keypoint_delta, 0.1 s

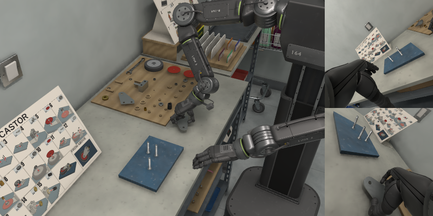R 83 922 1094, -1 100 0, -99 -1 -14, 26, tips 14 13 91, 13 66 92, 5 38 53, -9 36 47, -19 36 43. L 152 818 761, -29 96 3, 95 29 -11, 81, tips 13 10 103, 18 -89 104, 3 -90 105, -11 -90 102, -24 -88 86. Base. Camera 938, 0 61 79, 100 0 0

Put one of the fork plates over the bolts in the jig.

R496489493486499498515500502t500510498i501490497m500500500r500499501l500500500 L500500500 B500500500
